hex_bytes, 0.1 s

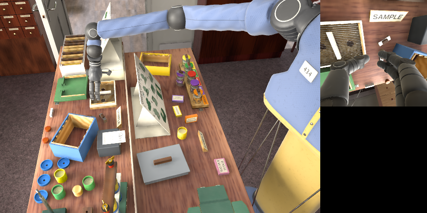R -357 1052 1115, -8 97 -24, 3 -24 -97, 22, tips 0 -23 176, 15 21 178, -15 21 178. Base. Camera 1956, 0 72 70, 100 0 0

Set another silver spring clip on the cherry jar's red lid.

7858B48AE7F88017F6DB4800800800800800800800800800800800800
